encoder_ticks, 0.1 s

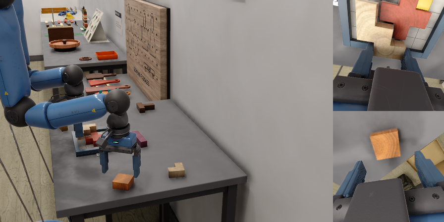R joints 30 -3 109 0 -106 -87, 369 -385 67, 0 0 -100, 84 -54 0, 93. L joints -52 -6 111 0 -105 52, 275 -32 61, 0 0 -100, 1 -100 0, 52. Torso joints 736. Base. Camera 192 -1384 653, 29 89 -36, 95 -31 0
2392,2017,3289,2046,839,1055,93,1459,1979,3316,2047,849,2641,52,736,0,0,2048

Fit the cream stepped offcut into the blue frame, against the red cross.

2393,2013,3274,2046,859,1054,69,1460,1980,3301,2047,864,2640,43,736,0,0,2048
